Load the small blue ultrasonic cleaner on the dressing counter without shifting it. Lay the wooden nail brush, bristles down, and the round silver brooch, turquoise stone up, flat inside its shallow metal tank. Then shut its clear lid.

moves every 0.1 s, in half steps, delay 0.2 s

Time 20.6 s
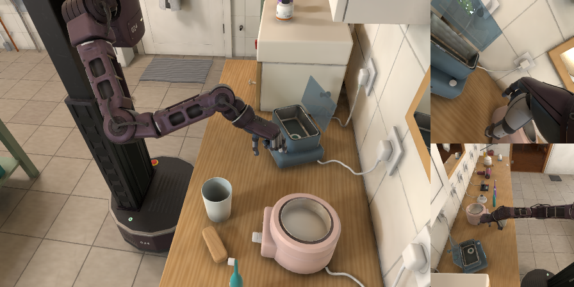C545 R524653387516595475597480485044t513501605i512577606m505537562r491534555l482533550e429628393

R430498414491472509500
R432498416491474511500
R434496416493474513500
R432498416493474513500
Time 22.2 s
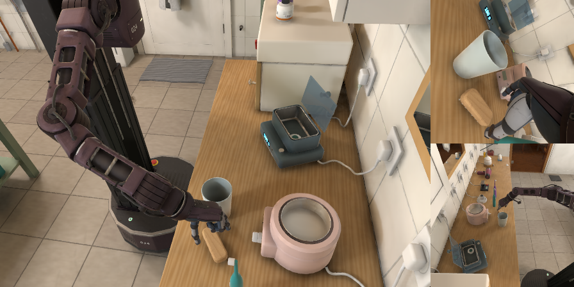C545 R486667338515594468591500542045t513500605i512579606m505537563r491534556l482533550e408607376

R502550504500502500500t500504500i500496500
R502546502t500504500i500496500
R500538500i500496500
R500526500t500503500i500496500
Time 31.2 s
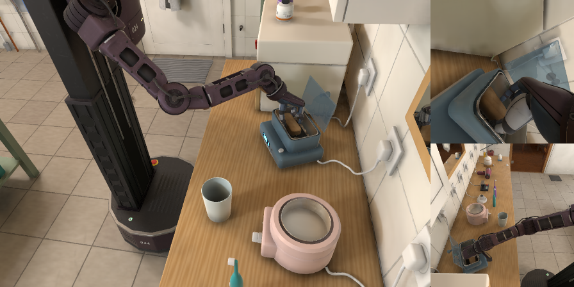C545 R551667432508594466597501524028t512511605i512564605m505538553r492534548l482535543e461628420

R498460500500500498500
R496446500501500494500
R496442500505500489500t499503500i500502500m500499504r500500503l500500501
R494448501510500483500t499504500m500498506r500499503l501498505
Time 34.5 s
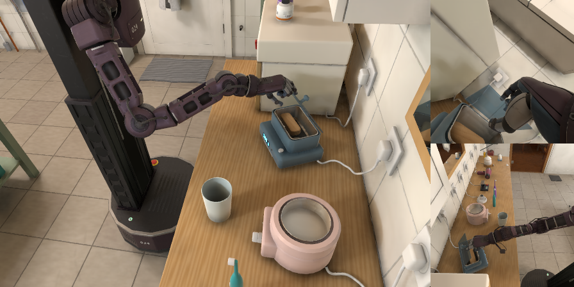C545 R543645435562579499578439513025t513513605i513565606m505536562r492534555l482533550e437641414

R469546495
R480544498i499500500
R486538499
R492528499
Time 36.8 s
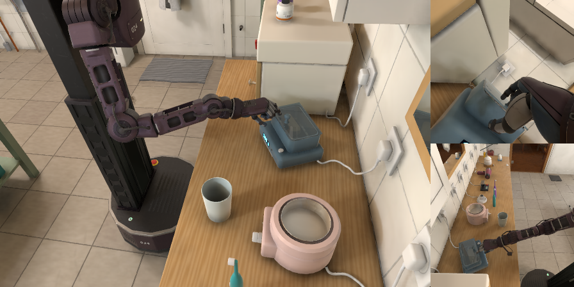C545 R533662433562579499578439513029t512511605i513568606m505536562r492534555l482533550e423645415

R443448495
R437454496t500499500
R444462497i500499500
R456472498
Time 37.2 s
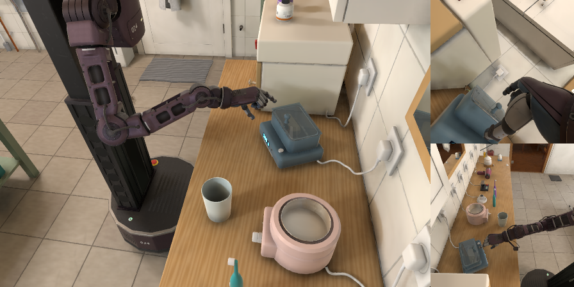C545 R524649431562579499578439513048t513498605i512582606m505536562r492534555l482533550e418644410

R476484498
hold
hold
hold
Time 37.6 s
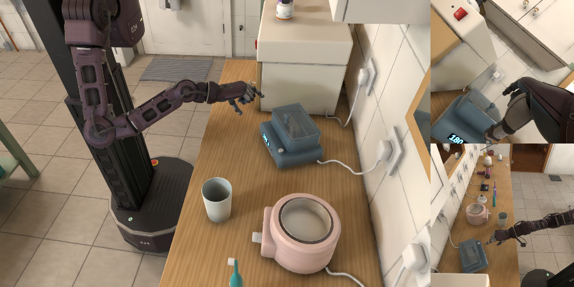C545 R516644431562579499578439513048t513498605i513581605m505536562r492534555l482533550e410642407

hold
hold
hold
hold
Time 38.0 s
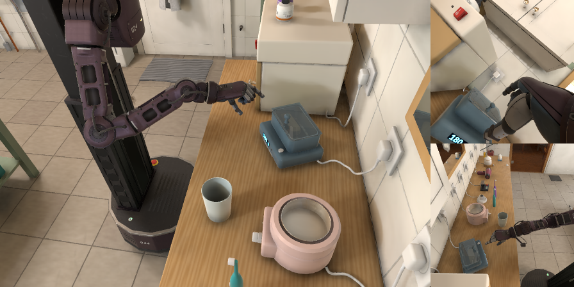C545 R516644431562579499578439513048t513498605i513581605m505536562r492534555l482533550e410642407

hold
hold
hold
hold
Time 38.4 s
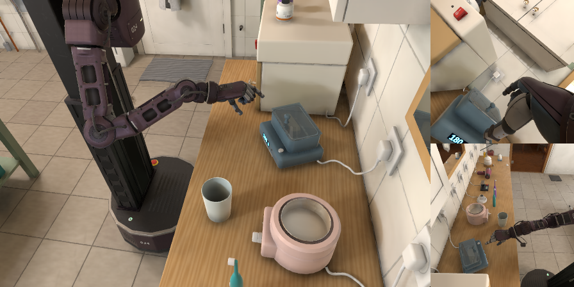C545 R516644431562579499578439513048t513498605i513581605m505536562r492534555l482533550e410642406

done
